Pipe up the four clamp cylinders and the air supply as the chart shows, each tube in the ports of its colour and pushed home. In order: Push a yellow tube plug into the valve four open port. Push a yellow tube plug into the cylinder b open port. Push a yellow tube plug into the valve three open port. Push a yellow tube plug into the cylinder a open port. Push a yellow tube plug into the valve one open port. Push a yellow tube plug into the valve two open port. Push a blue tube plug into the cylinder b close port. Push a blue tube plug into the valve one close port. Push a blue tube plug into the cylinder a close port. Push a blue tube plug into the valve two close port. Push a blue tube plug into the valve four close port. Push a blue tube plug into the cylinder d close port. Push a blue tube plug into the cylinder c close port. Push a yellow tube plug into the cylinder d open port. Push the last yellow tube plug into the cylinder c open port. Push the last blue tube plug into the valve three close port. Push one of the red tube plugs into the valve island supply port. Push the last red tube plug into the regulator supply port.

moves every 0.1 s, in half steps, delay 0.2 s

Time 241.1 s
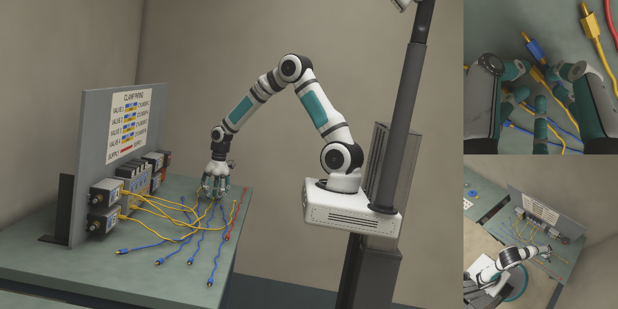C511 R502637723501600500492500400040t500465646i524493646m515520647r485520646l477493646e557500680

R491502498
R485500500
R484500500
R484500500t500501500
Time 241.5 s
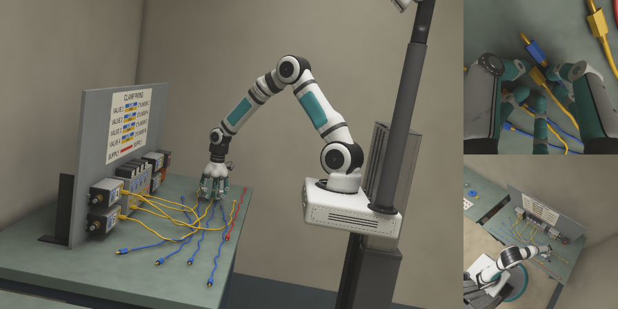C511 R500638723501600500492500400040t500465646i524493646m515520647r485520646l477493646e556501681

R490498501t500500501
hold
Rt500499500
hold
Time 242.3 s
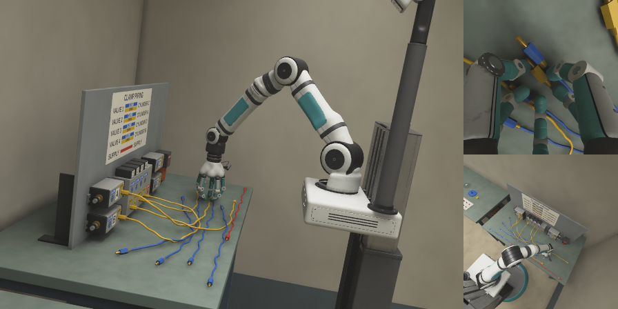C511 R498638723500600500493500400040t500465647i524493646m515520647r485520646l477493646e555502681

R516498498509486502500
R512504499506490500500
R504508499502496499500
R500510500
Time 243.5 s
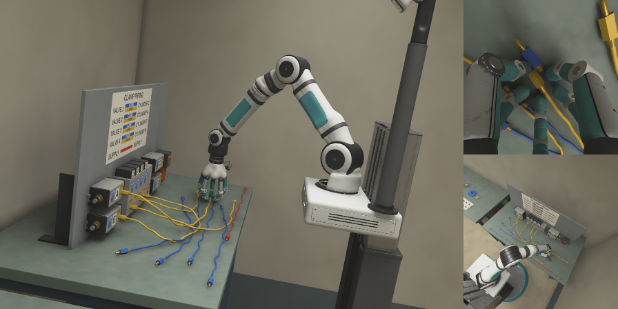C511 R500639723500600505501505400039t500467646i524493646m514519646r485520646l477493646e556501680

Rt500499501
Rt500498501
Rt500498501i496501500m497497500r503497500l504501500
Rt500498500
Ri496501500r503497500l504501500
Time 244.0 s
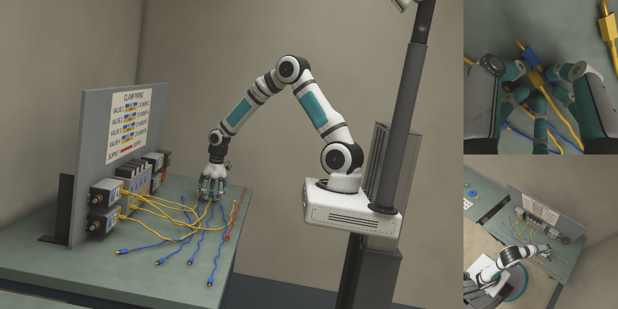C511 R500639723500600505501505400039t500466647i523493646m514519646r485520646l477493646e556501680

Rt500499499i496501500m497497500r502497500l503501500
Rt500501498m497497500r502496500
Rt500502498m497497500r502496500
Rt500504499m497497500r502497500l501500500
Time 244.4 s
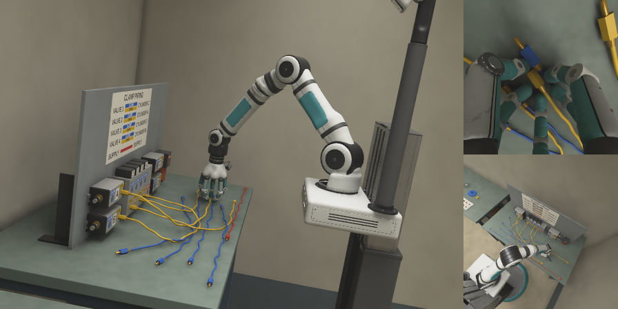C511 R500639723500600505501505400035t500464647i519494646m512516646r489516647l481494647e556501680

Rt500505500m498497500r502497500
Rt500505501m498497500r502498500
Rt500506501
Rm498496500r503497499
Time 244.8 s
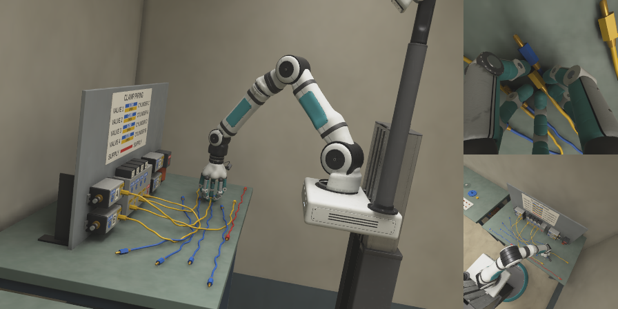C511 R500639723500600505501505400029t500466646i517495646m510514647r490513647l482494647e556501680

Rt500504500r505495498
Rt500503498r506495497
Rt500504499m499499499r502498499
R502506499512500499500t500504499i497501500m499499499l504501500
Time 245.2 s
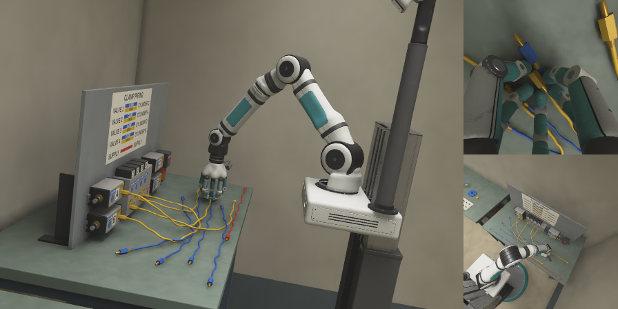C511 R500638723500600505501505400028t500466648i517495646m510513647r491512648l482494647e556501680

R503504497529500498500t500503499i496501500
R502502493539500498500i496501500l505502500
R502500493541500497500i496501500l505502500
R502498493541500497500i496501500l505502500
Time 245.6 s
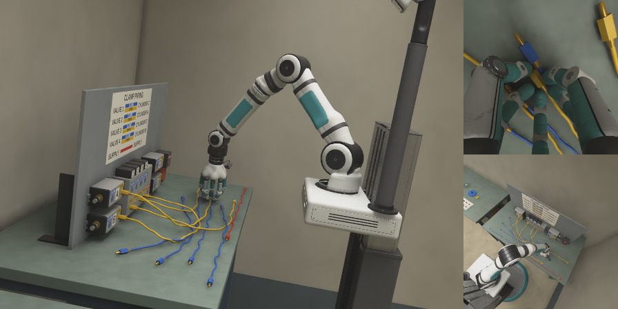C511 R500638723501598518501518402026t500469647i515495646m510513646r490511648l485495647e555499675

R500498494541500497500i495502500m500501500l505502500
R502494493545500498500i495502500l506502499
R502490493547500498500i495502500l507503502
R499492496533498499500i493502502l507503501
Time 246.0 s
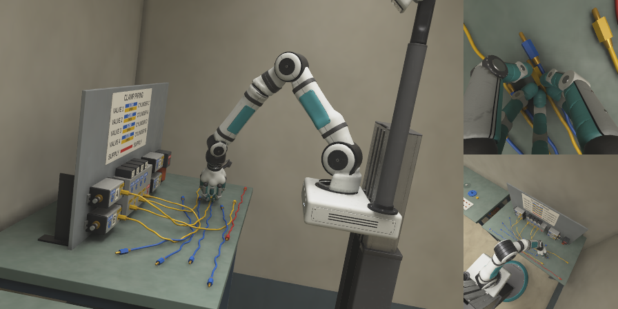C511 R500638722503589546502546411025t500469647i511497647m510513646r491511648l490496647e551499668

R499496498515500500500i494502501l508503499
Ri492502499
Rt500502500i494502497m498498499r503496498
Rt500501500i497501499m499500500r502498499l503501499
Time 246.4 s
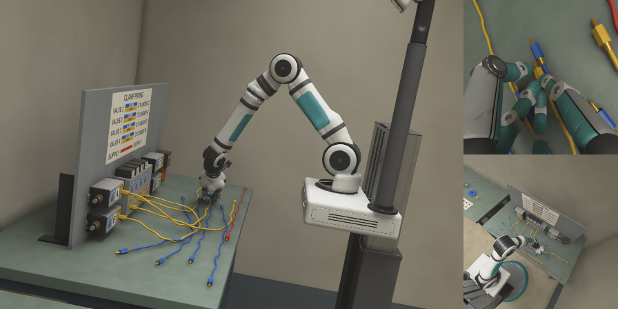C511 R500636722504578563503563422026t500469647i507498650m511513647r491512648l494498650e548501665

R502490499510498499500t500504500m497497500r504495499l506502497
R501478498524498498500t500505500i498500499m496496500r505494499
R501472496525500499500t500505500
R501472498516500500500t500505500m495495499r506492500
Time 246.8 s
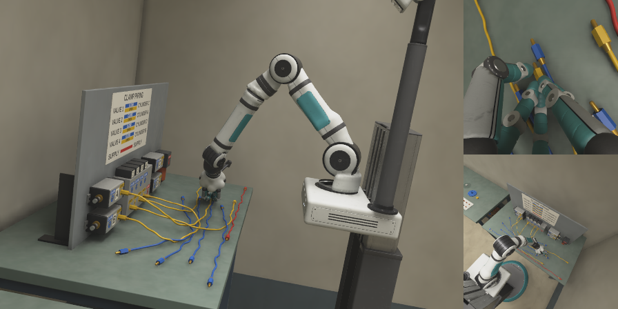C511 R500634722504572569504569428022t500473647i508498651m510513648r492511649l496498649e547501663

R502476501t500505500m494494498r507491499
R502482501t500505500m494493498r508490497l500501500
R502488501t500505500m493492500
Rt500505500m493492500
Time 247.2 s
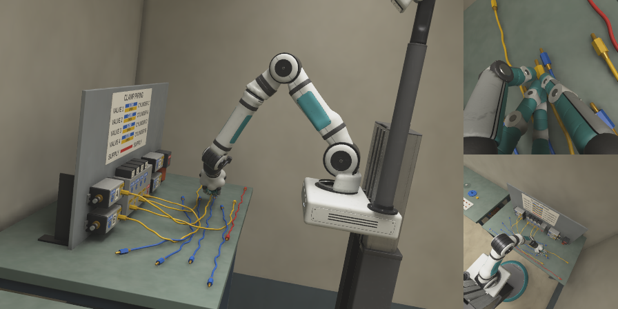C511 R500629722504567574504574433014t500479647i510497652m509510649r493509652l498498649e548499661

Rt500505500m492491498
Rt500506500
R502500499t500506500
R502508499t500507499
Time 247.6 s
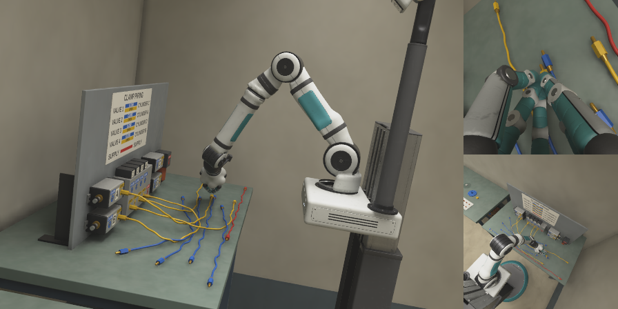C511 R500628722504567574504574433008t500484648i510495652m505507651r492507652l497496649e548499661

R502516499t500508498m497495497r506495497
R501522502t500509498
R501522502t500509498r506495497
R502514501t500506498i493503497m496493497r506493496l502502499
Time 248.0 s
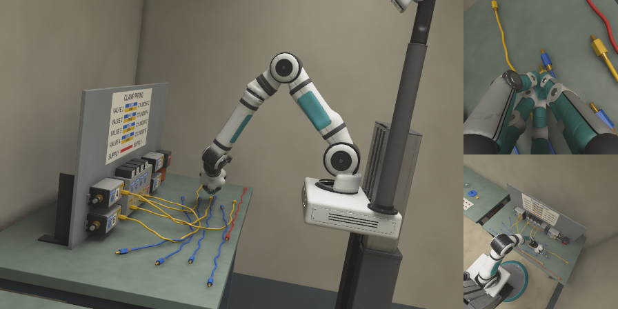C511 R500631721504567574504574433008t500486649i510496652m505508651r492508652l497498649e546501661

Rt500507495i488504494m493489494r509488493l506503496
Rl506503497
hold
R502498499t500501497i496502498m498496498r504495497l499501500
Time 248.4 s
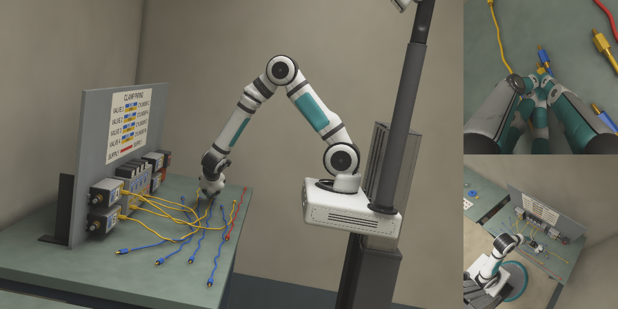C511 R500634722504567574504574433007t500488648i509497651m505508651r492509652l497499649e545502662

Rt500488499i508498502m505506502r495508502l492499503
Rt500488498i508498502m505506502l492498503
Rt500487498i508498502m505506502r495508502
Rt500484499i508498501m506507501r496508501l492497503
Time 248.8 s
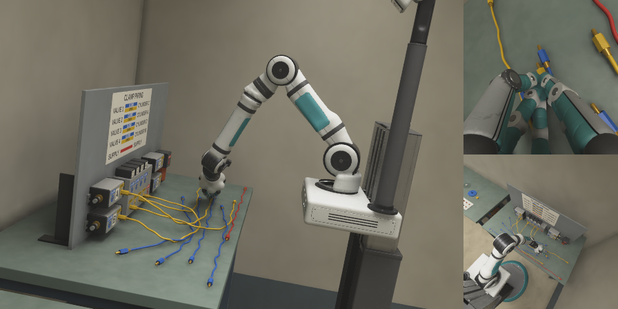C511 R500634722504567574504574433015t500481647i512496652m507510652r490512653l496499649e545502661

Rt500481501i508497501m505507501r496507501l492497503
Rt500484501i508497501m505507501r495507501l492497503
Ri508497500m505507500r495507500l492497502
Ri508498500m505507500r495507500l492497502
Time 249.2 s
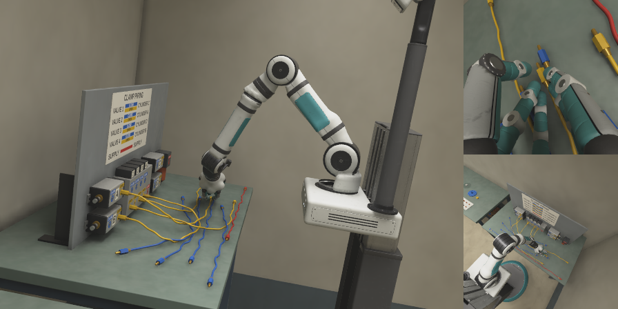C511 R500634722504567574504574433045t500459647i522492654m514519654r484522655l489497652e545502661

Ri508498500m505507500r495507500l492497502
Ri508498499m505507499r495507499
Ri508497499m505507499r495507499l492498502
Ri508497499m505507499r495507499l492498502
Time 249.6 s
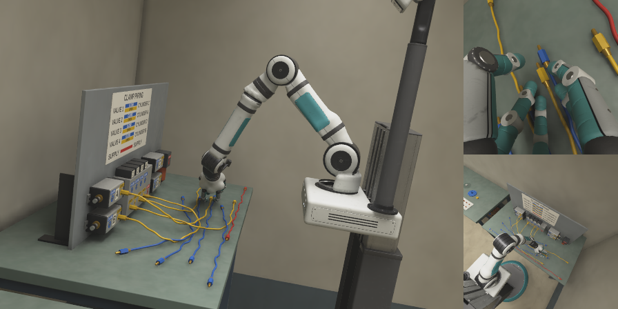C511 R500634722504567574504574433058t500455647i530490654m518526654r479528655l487495653e545502661

Rt500487501i491503494m495492494r507491493l492498501
R502492501493504498500t500476500m493490494l491497493
R501484502483510492500t500480500
R501476504470514489500t500488499
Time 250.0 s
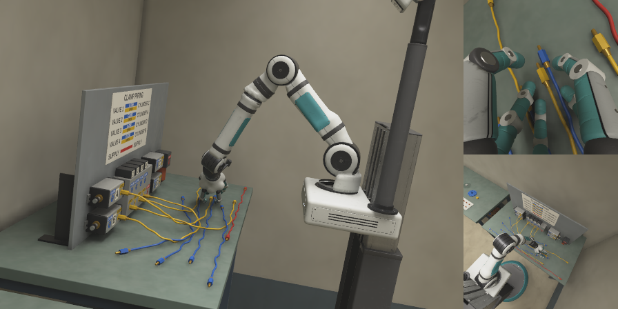C511 R500634721505568574504573432063t500448647i531490650m519526650r480527650l484495654e545502662

R502472506458516491500
R500470508449512497500t500499500
R500472508443510505500t500503500
R503474510444506513500t500507500
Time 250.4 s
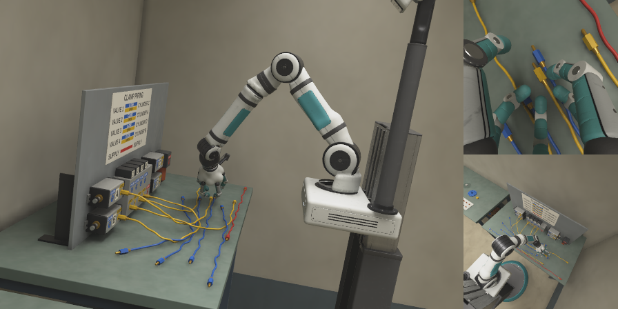C511 R500629722516583554501555416064t500431647i524492647m515521647r485521647l477493646e552498666

R501476512446504521500t500510500l499500500
R502488514456502522500t500511500
R503504512468500519500t500511500
R504510505480500512500t500511500
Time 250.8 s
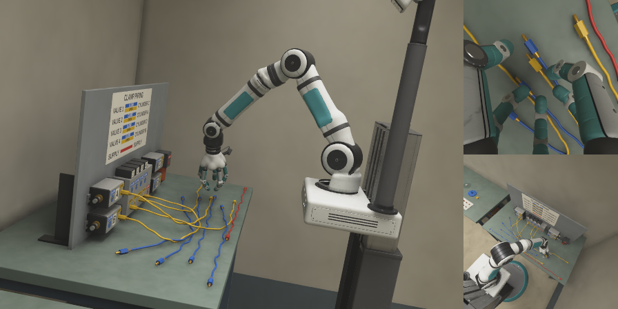C511 R500624723507598517493517402059t500440647i524492647m515521647r485521647l476492646e560494673

Rt500511500
R502500499t500511500
Rt500511500
Rt500511500
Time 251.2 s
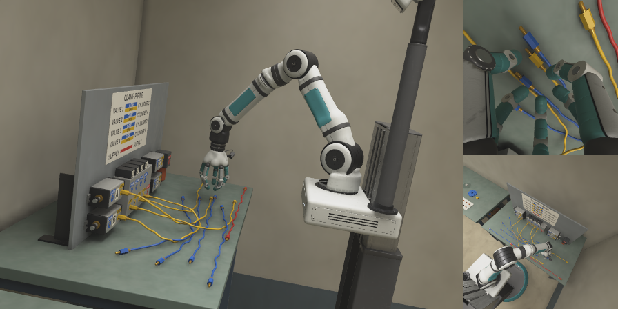C511 R500626724500600505492505400049t500453647i524492647m515521647r485521647l476492646e561495676

Rt500511500
Rt500503500i499500500m499499500r501499500l501500500
hold
hold
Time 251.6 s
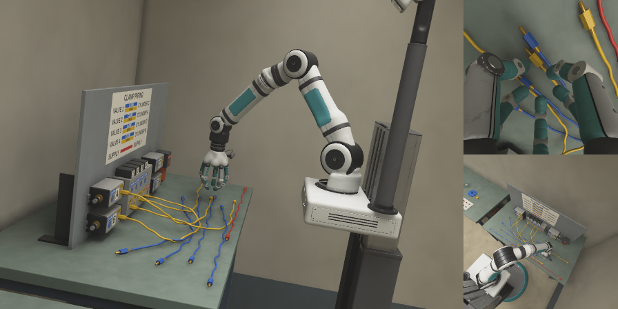C511 R500626723500600505492505400040t500467647i524492647m515520647r485521647l476492646e561495676

hold
hold
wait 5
R504520505496494501500
R505542511492490500500
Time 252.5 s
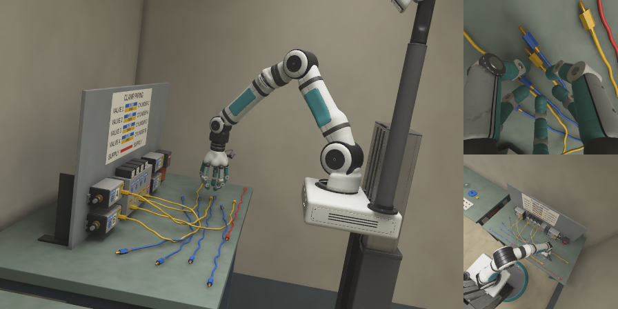C511 R500626723500600505492505400040t500465647i523492647m514520647r486520647l477493646e561495676

R503546512492492500500
R502536506496494501500
R502526501
R504518499
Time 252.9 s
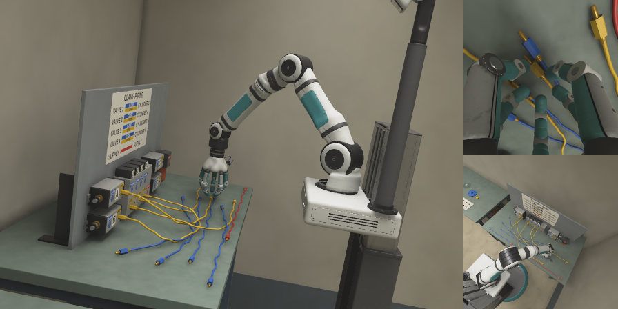C511 R500635725500600500498500400040t500465647i523492647m514520647r486520647l477492646e557500681

R498510499
R493506498
R487502499t500501499
R484500500
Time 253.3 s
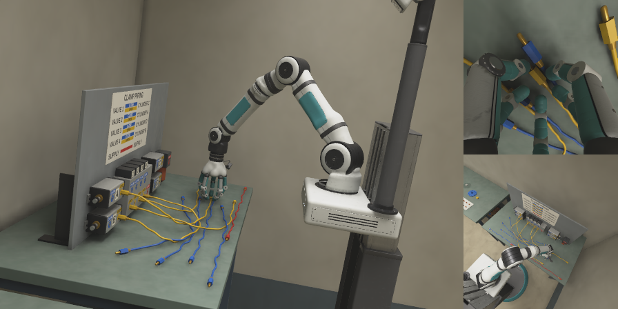C511 R499638725500600501499501400040t500465647i523492647m514520647r486520647l477492646e555502682

R480498501
R483498498
R489498499
hold
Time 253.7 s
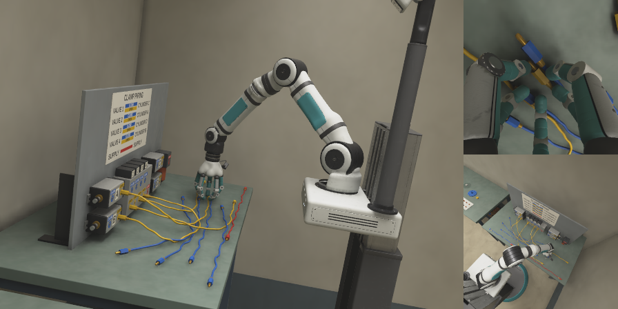C511 R495638725500600501499501400039t500466646i523492647m514520647r486520647l477492646e553504682

R502498499
hold
hold
hold
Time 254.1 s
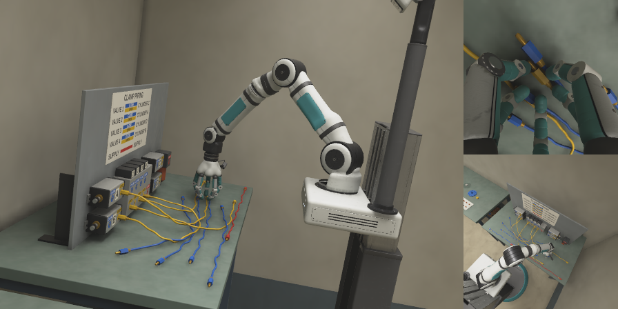C511 R494638725500600501499501400039t500466646i523492647m514520647r486520647l477492646e553504682

R504492499
R506488498
R509492495504498501500
R511498493508498500500
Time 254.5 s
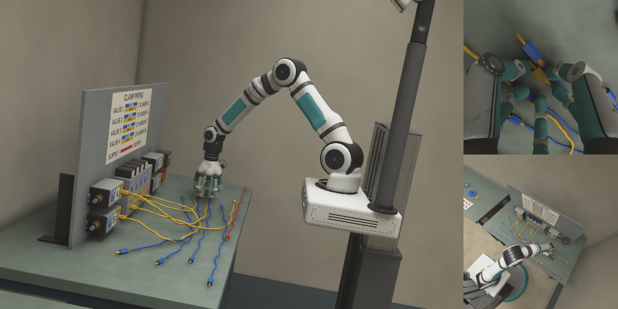C511 R495637725500600501499501400039t500466646i523492647m514520647r486520647l477492646e554503681

R507502496506498500500
R504508499
R502510501
R502508499t500499501
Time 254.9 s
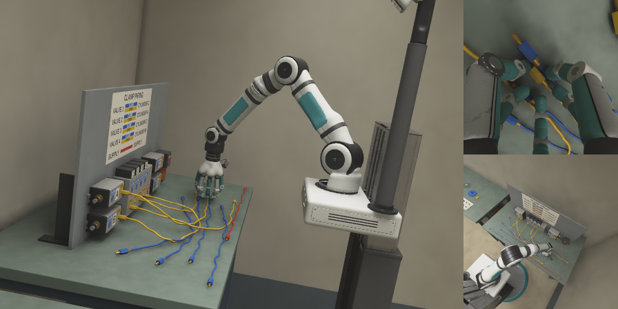C511 R496638725500600504500504400039t500466646i523492647m514520647r486520647l477492646e554502680

R502504499
hold
Rt500501500
Rt500502499
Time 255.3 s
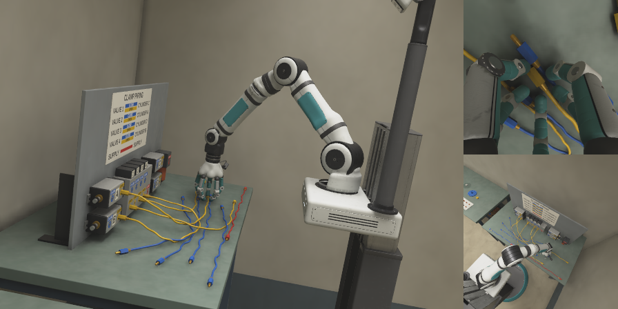C511 R496639725500600504500504400040t500465647i523492647m514520646r486520647l477492646e554503681

Rt500503499
R502498499500498500500t500503499
R502492501502494499500
R505492503502490499500t500501499
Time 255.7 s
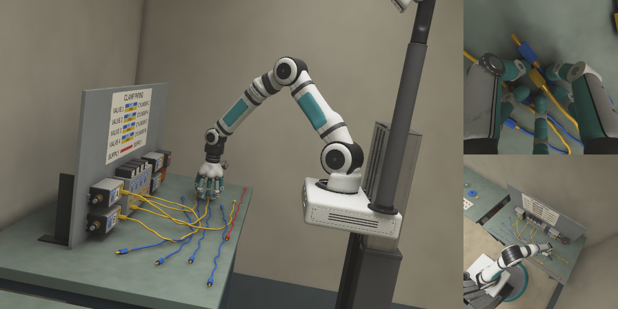C511 R496639725500600504501504400038t500467646i523492647m514519646r486520647l477492646e554503681

R507496502501488502500t500498500
R504504501501490502500t500497501
R502508499500496500500
hold
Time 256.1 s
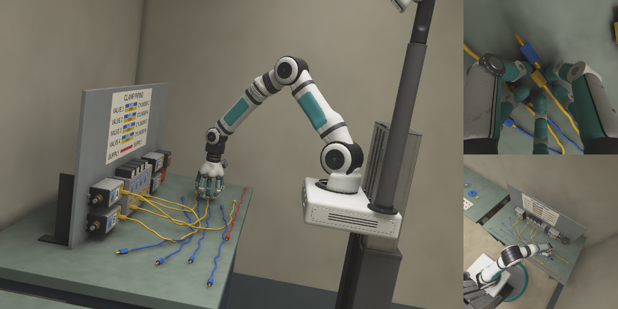C511 R497638725499600505508505400039t500466646i523492647m514520647r486520647l477492646e554502680

hold
R500478500500506500500
R501454502500512500500t500501500
R501440502501514502500
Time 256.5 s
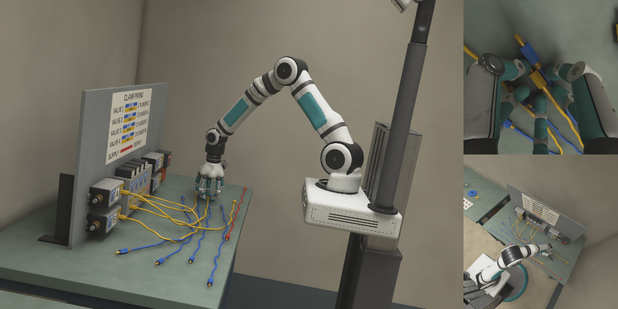C511 R497637725500600505507505400040t500465647i523492647m514519647r486520647l477492646e555502680

R500442500501512502500t500501500
R501464498500508500500t500499500
R502488499t500499500
R500498500
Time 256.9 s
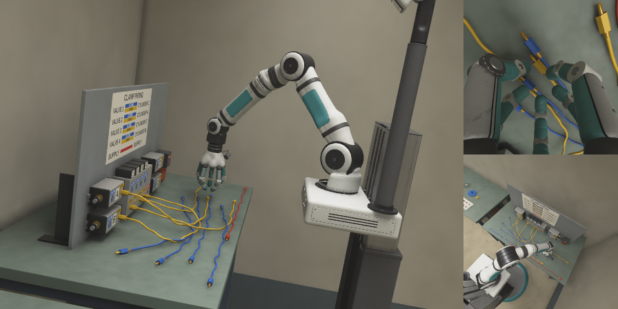C511 R497627725500600505499505400039t500466647i523492647m514520647r486520647l477492646e559497677

hold
R502498499502500499500
R504498499515498500500
R503498497529494500500
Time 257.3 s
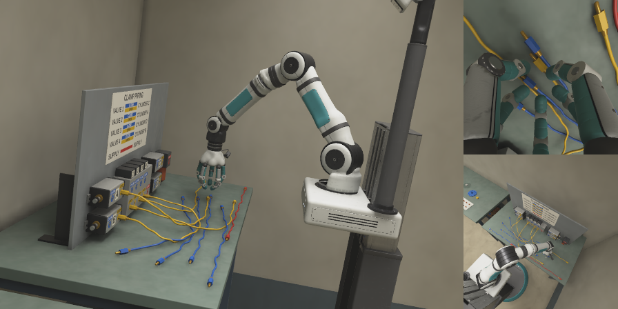C511 R496627725500600507498507400040t500465647i523492647m514520647r486520647l477492646e559497677

R505496495537492500500
R504498493542492501500
R503502495538492502500
R501510496530492502500
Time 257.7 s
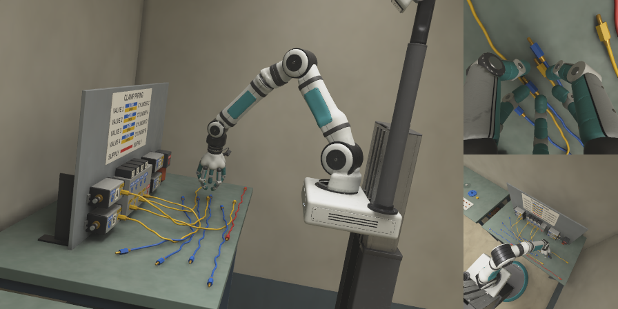C511 R497626725499595530503530405040t500465647i523492647m514520647r486520647l477492646e560494670

R501524498519496501500
R502538499
R502540501
R502532501
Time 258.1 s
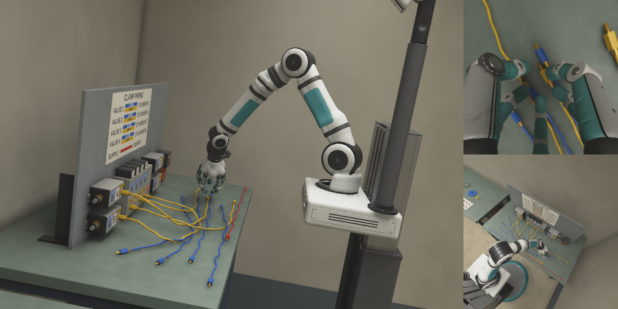C511 R497633725497590544506544410040t500465647i523492647m514520647r486520647l477492646e556496669

R502524499
R502516499
R502512499
R502508501
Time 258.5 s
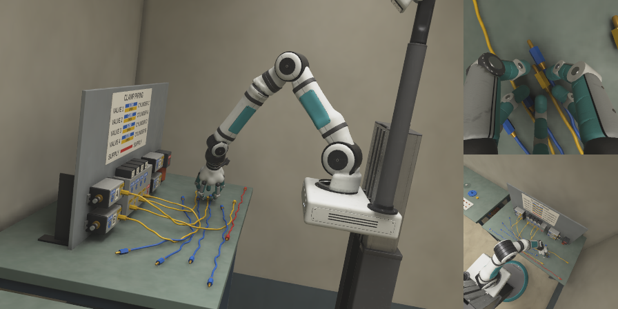C511 R497637725497590544506544410039t500465647i523492647m514518646r486520647l477492646e553499670

R501506502
hold
hold
Rm496497500r502496500
